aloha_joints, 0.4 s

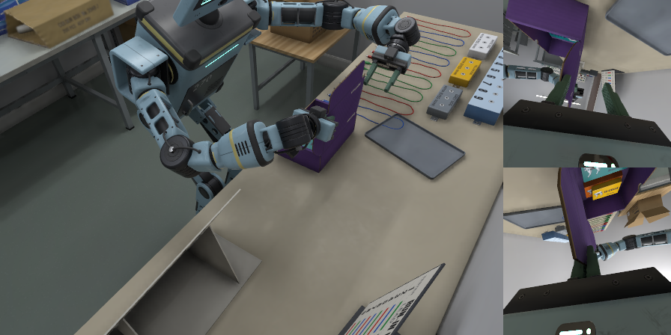R joints 108 30 -55 73 120 -73 -52, 623 -65 201, -2 90 -44, -100 -1 3, 3. L joints 116 41 -73 60 140 -78 -72, 646 199 172, 0 -90 -44, 100 1 -3, 60. Torso joints 316. Base. Camera 1016 -846 913, -46 52 -72, 79 61 -7
[2.026, 0.718, -1.271, 1.054, 2.442, -1.366, -1.265, 0.54, 1.889, 0.516, -0.954, 1.274, 2.087, -1.268, -0.907, 0.02, 0.316, 0.000, 0.000, 0.000]

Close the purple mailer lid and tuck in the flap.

[2.008, 0.793, -1.290, 1.291, 2.442, -1.231, -1.179, 0.55, 1.886, 0.518, -0.956, 1.278, 2.083, -1.258, -0.900, 0.00, 0.317, 0.000, 0.000, 0.000]
